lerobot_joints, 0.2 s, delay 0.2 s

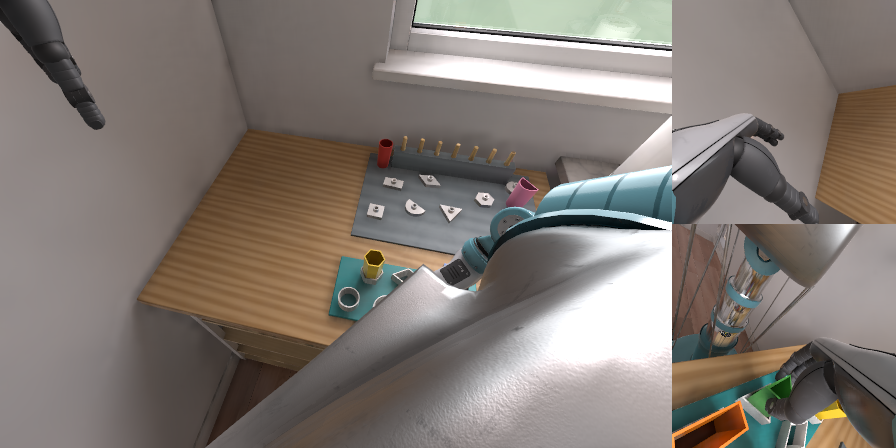R joints -49 21 34 127 75 -82 -86, 124 -333 90, 1 0 -100, 34 94 0, 27, tips 15 25 124, 21 66 125, 3 67 125. L joints 104 5 -70 88 63 -105 74, 472 -27 499, 0 0 -100, -100 0 0, 96, tips 15 12 123, 21 -106 124, 4 -106 125. Torso joints 474. Base. Head -40 54. Camera 81 -47 661, 45 -38 -81, -64 -77 0
{"right_j1.pos": -48.9, "right_j2.pos": 20.5, "right_j3.pos": 34.2, "right_j4.pos": 127.5, "right_j5.pos": 75.4, "right_j6.pos": -82.2, "right_j7.pos": -85.6, "right_grip.pos": 28, "right_thumb_x.pos": 15.3, "right_thumb_y.pos": 24.5, "right_thumb_z.pos": 124.1, "right_index_x.pos": 21.4, "right_index_y.pos": 65.7, "right_index_z.pos": 124.9, "right_middle_x.pos": 3.1, "right_middle_y.pos": 67.4, "right_middle_z.pos": 125.1, "left_j1.pos": 103.7, "left_j2.pos": 5.5, "left_j3.pos": -69.6, "left_j4.pos": 87.9, "left_j5.pos": 63.4, "left_j6.pos": -105.3, "left_j7.pos": 74.3, "left_grip.pos": 100, "left_thumb_x.pos": 15.2, "left_thumb_y.pos": 12.0, "left_thumb_z.pos": 123.1, "left_index_x.pos": 21.2, "left_index_y.pos": -105.7, "left_index_z.pos": 124.2, "left_middle_x.pos": 4.1, "left_middle_y.pos": -106.2, "left_middle_z.pos": 125.3, "t1.pos": 473.8, "forward.pos": 0.0, "left.pos": 0.0, "turn_left.pos": 0.0, "pan.pos": -39.9, "tilt.pos": 53.9}

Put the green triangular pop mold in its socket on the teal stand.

{"right_j1.pos": -48.9, "right_j2.pos": 20.5, "right_j3.pos": 34.2, "right_j4.pos": 127.4, "right_j5.pos": 75.3, "right_j6.pos": -82.2, "right_j7.pos": -85.6, "right_grip.pos": 38, "right_thumb_x.pos": 15.2, "right_thumb_y.pos": 18.6, "right_thumb_z.pos": 124.1, "right_index_x.pos": 21.8, "right_index_y.pos": 71.6, "right_index_z.pos": 125.0, "right_middle_x.pos": 3.7, "right_middle_y.pos": 73.3, "right_middle_z.pos": 125.2, "left_j1.pos": 103.7, "left_j2.pos": 5.5, "left_j3.pos": -69.5, "left_j4.pos": 87.9, "left_j5.pos": 63.4, "left_j6.pos": -105.3, "left_j7.pos": 74.3, "left_grip.pos": 100, "left_thumb_x.pos": 15.2, "left_thumb_y.pos": 12.0, "left_thumb_z.pos": 123.1, "left_index_x.pos": 21.2, "left_index_y.pos": -105.7, "left_index_z.pos": 124.2, "left_middle_x.pos": 4.1, "left_middle_y.pos": -106.2, "left_middle_z.pos": 125.3, "t1.pos": 473.7, "forward.pos": -0.1, "left.pos": 0.1, "turn_left.pos": 0.0, "pan.pos": -39.7, "tilt.pos": 53.8}
